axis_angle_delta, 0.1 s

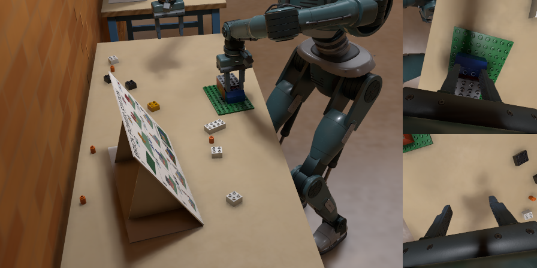R 371 -379 169, 0 0 -100, 94 -34 0, 71. L 311 -75 61, 0 0 -100, 95 -32 0, 37. Base. Camera 1271 1176 977, -45 -69 -58, -82 57 -4

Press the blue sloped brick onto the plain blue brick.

right position: 0.1 0.0 0.0
left position: 0.0 0.0 0.2; rotation: 0.63 0.75 -0.18 0.3; gripper: 3.8
base: 0.0 0.0 0.0
